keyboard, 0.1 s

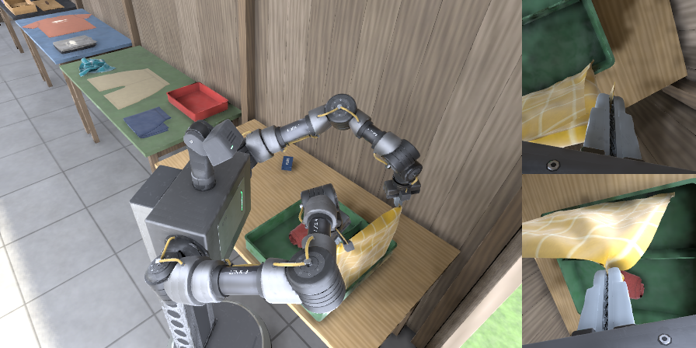R 252 872 677, 32 90 28, -69 43 -58, 2. L 514 892 863, 20 97 17, 98 -21 6, 2. Base. Camera 1252, 1 66 75, 100 -1 0

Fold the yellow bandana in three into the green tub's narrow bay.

R> a8 f10 w10 x2 L> a10 f9 w12 e1 x2
